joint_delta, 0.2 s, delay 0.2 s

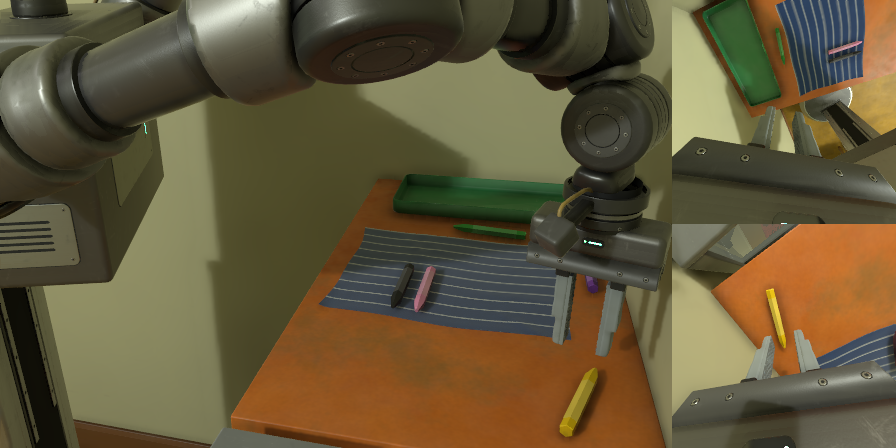R joints 116 28 -126 79 -73 27 -96, 605 -320 933, -1 0 -100, -80 60 1, 29. L joints 146 -3 -142 69 -65 71 99, 556 120 1185, 0 0 -100, -79 -62 0, 26. Torso joints 638. Base. Camera 337 -831 1283, 6 92 -40, 100 -8 -2

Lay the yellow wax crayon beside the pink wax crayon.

R499502492484500502485500 L500500499500500500500500 B500500500
